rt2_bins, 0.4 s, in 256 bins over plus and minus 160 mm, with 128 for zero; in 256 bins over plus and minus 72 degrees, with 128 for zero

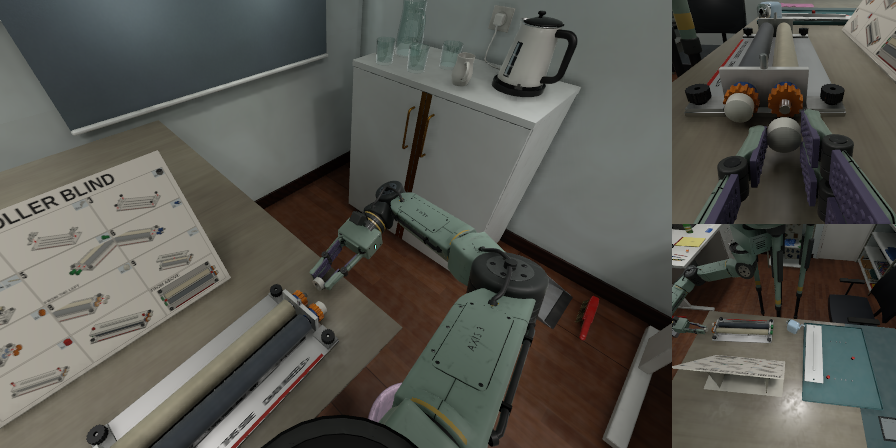R 649 39 779, -72 63 -28, 66 75 0, 25. Base. Head 2 45. Camera 238 3 1346, 71 2 -70, 3 -100 0

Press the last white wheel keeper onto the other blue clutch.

0 128 129 128 128 128 128 255 128 128 128 128 128
